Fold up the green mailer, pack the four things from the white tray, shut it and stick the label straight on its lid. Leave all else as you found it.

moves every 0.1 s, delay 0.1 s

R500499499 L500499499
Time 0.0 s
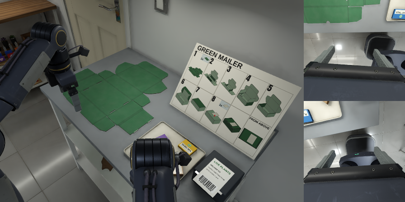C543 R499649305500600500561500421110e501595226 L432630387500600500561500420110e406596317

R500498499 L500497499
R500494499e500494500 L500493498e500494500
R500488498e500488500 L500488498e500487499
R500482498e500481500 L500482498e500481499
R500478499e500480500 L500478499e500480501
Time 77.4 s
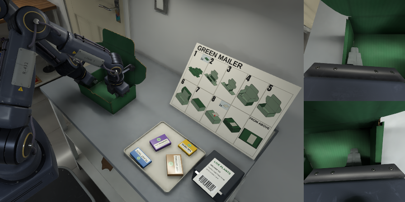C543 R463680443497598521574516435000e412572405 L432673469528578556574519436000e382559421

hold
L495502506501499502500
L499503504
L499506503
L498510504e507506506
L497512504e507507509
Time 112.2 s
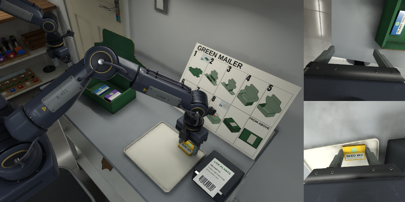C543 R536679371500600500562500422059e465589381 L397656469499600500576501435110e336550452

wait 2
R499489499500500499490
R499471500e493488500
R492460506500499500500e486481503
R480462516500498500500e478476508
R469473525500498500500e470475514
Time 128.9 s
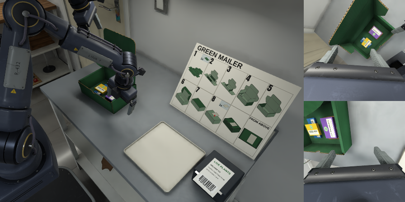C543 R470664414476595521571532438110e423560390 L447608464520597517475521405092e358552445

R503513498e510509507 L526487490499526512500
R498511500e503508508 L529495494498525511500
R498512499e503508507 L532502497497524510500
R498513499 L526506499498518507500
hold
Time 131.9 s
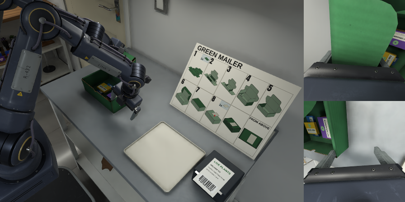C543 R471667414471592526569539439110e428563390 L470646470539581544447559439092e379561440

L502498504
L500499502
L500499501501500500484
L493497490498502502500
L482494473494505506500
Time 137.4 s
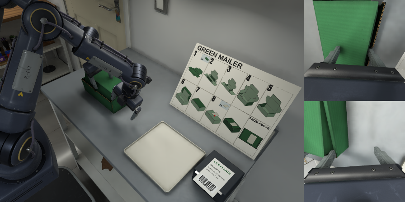C543 R471666413471592526569539439110e429563389 L447660448503600503428505431080e375564451

R503482492497504497500 L497505498488500512500
R504480489496506496500 L498505498492500508500
R504482490496506497500e487493497 L499505499
R502488494e492497500 L499504499
hold
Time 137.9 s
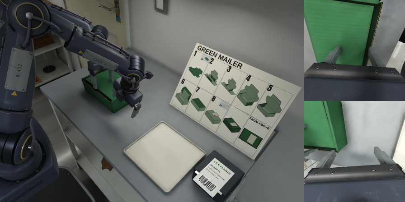C543 R473658409477594524565533432110e423558386 L446662448494600495428492431080e379569454

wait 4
R499500499
hold
hold
hold
R502494500502513497460 L499490502502500499460
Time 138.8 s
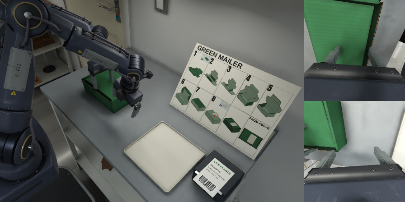C543 R473658409477594524565533432110e423558387 L446662448494600495428492431079e379569454

R504487499504526494460 L499479506504500496460
R504483498505532493460e472486490 L499476515504500496460
R504484499505532493500e470490494 L499483524502500498500
R506485499505531493460e469493495 L500490530501500499460
R507484497506532493460e468494495 L500492530501500499460
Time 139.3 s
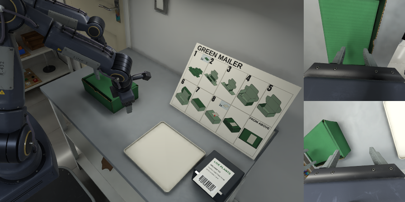C543 R476650409508593537522535409070e409552382 L447653459499600500428499430040e374566455

R507485495508531494460e471496495 L499493529500500499461
R507487493510531495500e475496494 L499493530
R509489490512529495500e482494490 L500494530
R511490488515528494500e489491483 L501494528
R511492487518525494500e502488473 L500497517
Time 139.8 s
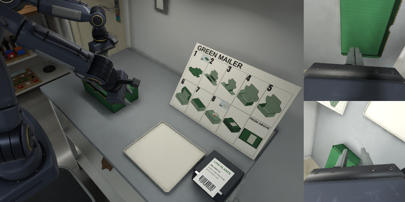C543 R481645405536583543481552417030e397549377 L447650473500600499428500430000e373569460

R511494484520522495500e511488472
R514498477521519495500e515497492
R519499472522517495500e521506513 L499499499
R525499466521515494500e535509517
R529500458519513494500e552508506
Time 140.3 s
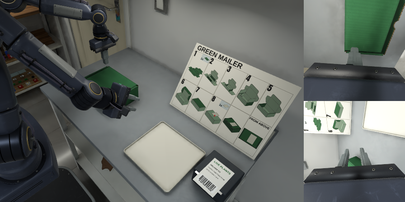C543 R489644392559560554464580452030e407548374 L447650475500600500428500430000e373569460

R531502452515509494500
R532503450511506495500
R531503451507504496500
R530504451506502497500
R530505451504501498500
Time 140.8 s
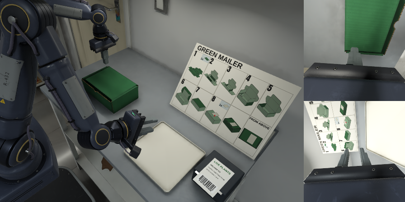C543 R506645367570543557467590472030e438553364 L447650475500600500428500430000e373569460

R530505451503501498500e545523482
R530505452502500498500e543526483
R530506451502500498500e541528480
R529505452502500498500e537529478
R529506450502500498500e535531476
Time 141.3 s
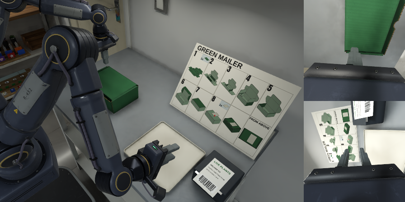C543 R521649341571538559470592476030e459566353 L447650475500600500428500430000e373569460

R529505451502499498500e532531474
R530505451501500497500e528532471
R522503463501500498500e519524477
R510501482
hold
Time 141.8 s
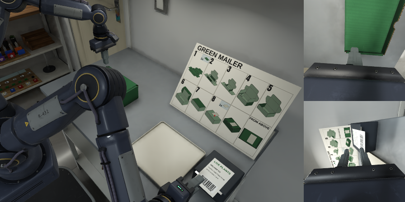C543 R534651321571535561473594478030e471580341 L448650475500600500428500430000e373569460

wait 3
L499499500
R499498500
hold
L498499500
hold
hold
R500508500504500495500
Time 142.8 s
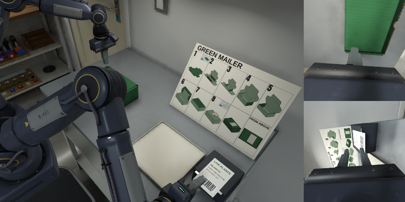C543 R534651321571535561473594478030e471579341 L447650475500600500428500430000e373569460

R502517500508500491500
R503523500509499489500
R505520502509499489500
R507514507508500491500
R510509510506501493500
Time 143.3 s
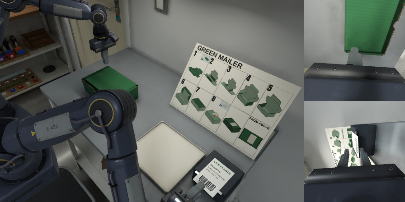C543 R537661322575513565490599491030e478594333 L447650475500600500428500430000e373569460

R512504512
R511501511501500498500e503507507
R506498507
hold
hold
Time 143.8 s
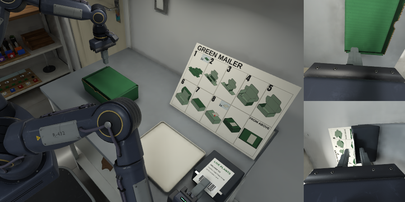C543 R542662326576508565494600494030e479597335 L447650475500600500428500430000e373569460

hold
R498499500500500500470
hold
hold
R499499500
hold
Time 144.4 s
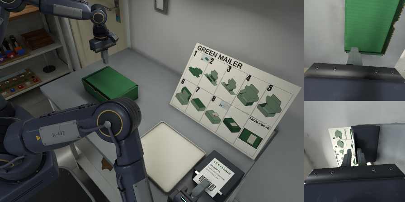C543 R542662326576508565494600494000e479597335 L447650475500600500428500430000e373569460

hold
R496498498499500501500
R492494494499500502500
R487486490497500504500
R484477487495500505500
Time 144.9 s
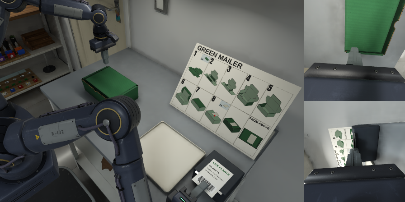C543 R538658323575513564490599492000e478593334 L447650475500600500428500430000e373569460

R481473495494499506500
R478474510494499507500e481464518
R476478526494499507500e477462526
R475483536495499505500e474464528
R476487542496499504500e472467526
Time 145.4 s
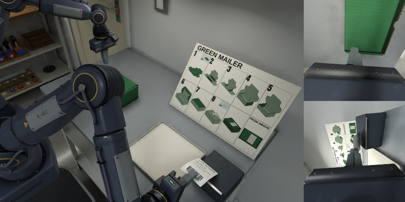C543 R527647334572528563479596482000e467574344 L447650475500600500428500430000e373569460

R477489546497499503500e469468525
R477490547497499503500e468470522
R477491548498499503500e466472520
R477492548498499503500e465475518
R477493550498499502500e462477517
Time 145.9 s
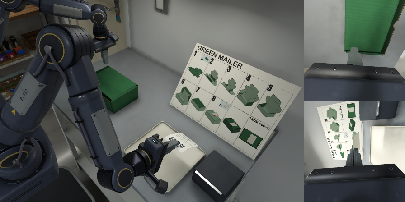C543 R517643357570534563474594478000e450559355 L447650475500600500428500430000e373569460

R478492549497499502500e462480515
R478493549497499502500
R477493549498499502500
R476494550498499503500
R476494549498499503500
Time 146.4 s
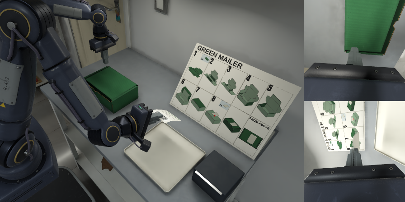C543 R506640383568540562471592473000e430549362 L447650475500600500428500430000e373569460

R476495549498499502500
R475495549498499502500
R474496548
R473496546499499501500
R471497547498499502500
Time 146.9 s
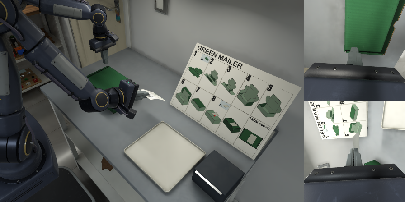C543 R494638409565544561468590470000e411548372 L447650475500600500428500430000e373569460

R469497546498499502500e455509525
R468498545499499502500e447517532
R466500542499499501500e443523532
R464502540499499501500e442527527
R462503538499500501500e442530521
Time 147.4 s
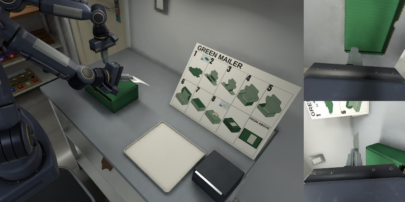C543 R477638433563548561465588467000e383557387 L447650475500600500428500430000e373569460

R460504536499500501500e444531514
R458505536e448530507
R460505534499500501500e457527501
R468504527e469520498
R484501512
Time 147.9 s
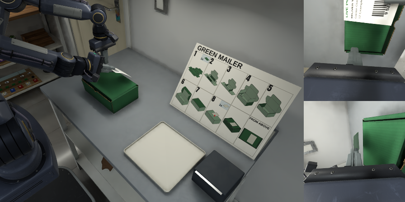C543 R456641452562550560464586465000e358571390 L447650475500600500428500430000e373569460

hold
hold
hold
hold
hold
R501499498
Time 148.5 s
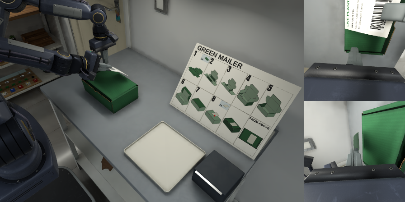C543 R456641452562550560464586465000e358571390 L447650475500600500428500430000e373569460

hold
hold
hold
R497510496
R494520492e479534515
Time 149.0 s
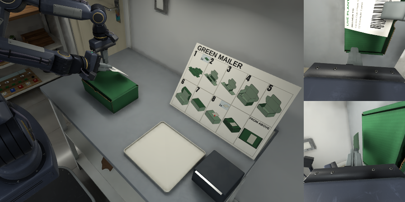C543 R456643452562550560463586465000e357573391 L447650475500600500428500430000e373569460

R493523490500500499500e474544516
R492520490e477540511
R492518491e482533506
R492517492
R493517493
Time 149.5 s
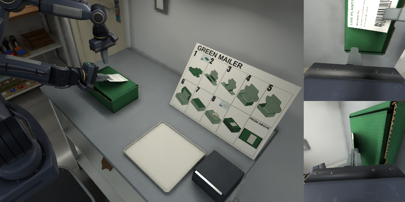C543 R452654447563550560464587465000e345592396 L447650475500600500428500430000e373569460

R495515494e495515503 L501499498
R497512495e499508503 L509501491
R498508497e500503502 L517504483
R500504498e502501502 L521505479
Re502499502 L521505479501500500500
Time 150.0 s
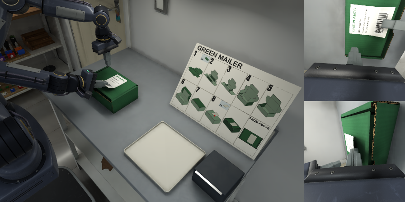C543 R451659446563550560464587465000e344597397 L454651469500600500428500430000e378572458

L520505480
L519506481
L518508482
L516511483
L511516488
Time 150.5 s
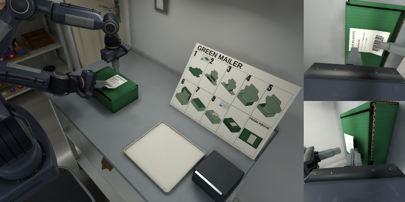C543 R451659446562550560464587465000e344597397 L463656459500600500428500430000e387576453

L505519495
L501516498
L500510499
L500506499
L500507499
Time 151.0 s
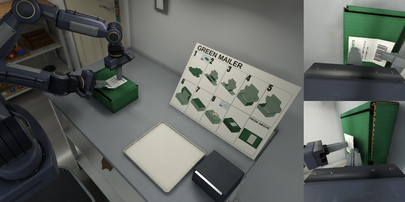C543 R451659446563550560464587465000e344597397 L464662459500600500428500430000e390579453

hold
hold
R499500499500500500514
R499500499500500500509
hold
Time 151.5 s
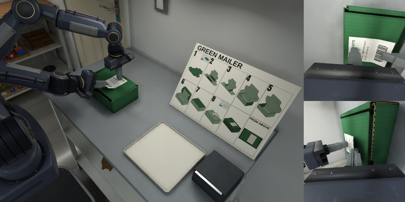C543 R451659446563550560464587465008e344597398 L464662459500600500428500430000e390579453

hold
hold
hold
hold
Re504493499
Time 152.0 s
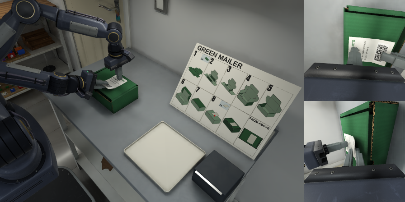C543 R450659446563550560464587465008e344597397 L464662459500600500428501430000e390579453

Re506487499
R500498498e508486499
R494495490e497489491
R488491481500500501500e492485482
R496481473499500502500e498477482
